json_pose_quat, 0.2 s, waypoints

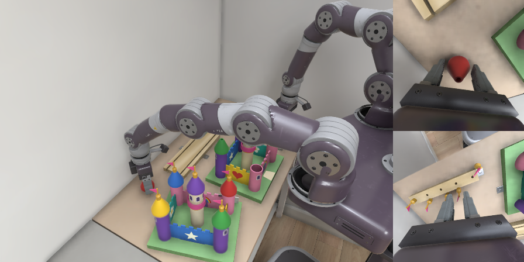R 399 -264 82, 1 0 -100, -7 100 0, 25. L 585 347 25, -1 -1 -100, -92 40 1, 65. Base. Camera -78 678 784, 60 -54 -59, -68 -73 -3
{"right": {"position": [0.399, -0.264, 0.082], "rotation": [0.004, -0.036, 0.999, -0.001], "gripper": 0.025}, "left": {"position": [0.585, 0.347, 0.025], "rotation": [0.006, 0.548, -0.836, 0.000], "gripper": 0.065}, "base": [0.000, 0.000, 0.000]}

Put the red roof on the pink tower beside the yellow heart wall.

{"right": {"position": [0.399, -0.265, 0.082]}, "left": {"position": [0.585, 0.346, 0.017], "rotation": [0.004, 0.548, -0.836, 0.000]}}
